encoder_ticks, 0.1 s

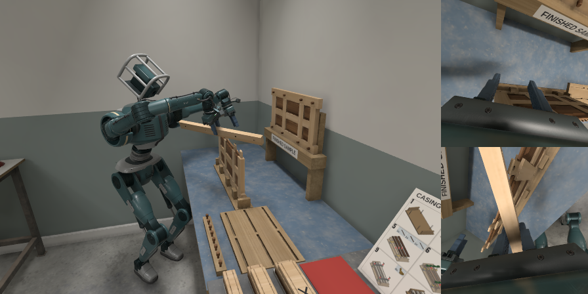R joints 113 9 -94 73 121 -76 68, 478 86 340, 1 38 -92, -6 -92 -38, 22. L joints 87 86 -64 121 84 -94 79, 408 402 294, 40 10 -91, 66 -72 21, 59. Torso joints 334. Base. Camera 1199 -953 692, -53 78 -33, 83 55 -3
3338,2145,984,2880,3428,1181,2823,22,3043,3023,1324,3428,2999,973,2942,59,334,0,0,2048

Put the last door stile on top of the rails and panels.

3339,2146,985,2880,3429,1181,2823,0,3043,3024,1324,3429,2999,974,2942,59,334,0,0,2049
